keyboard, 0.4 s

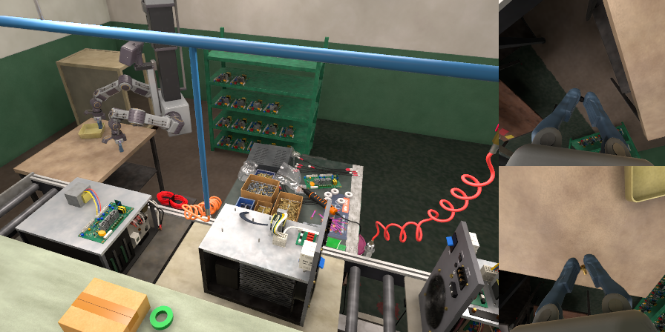R -1051 1151 2018, -8 100 -1, -19 0 98, 7. L -801 1137 1704, 0 100 0, -49 0 87, 5. Base. Camera 1323, 1 59 80, 100 -1 0

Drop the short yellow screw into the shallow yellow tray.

R> a50 f16 w76 e5 j6 x2 L> x5
